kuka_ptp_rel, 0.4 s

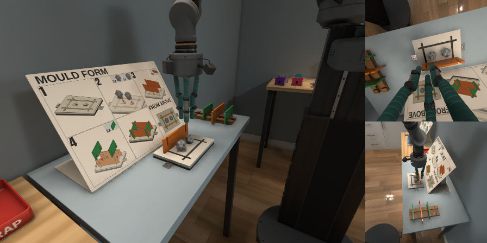R joints 46 24 49 104 -8 30 -18, 301 -470 97, 0 -1 -100, 86 51 0, 27. Torso joints 865. Camera 768 -179 307, -77 -51 -39, -54 84 -3

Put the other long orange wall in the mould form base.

PTP_REL {A1 5.57, A2 6.01, A3 -3.64, A4 10.75, A5 2.34, A6 -8.22, A7 -9.64}
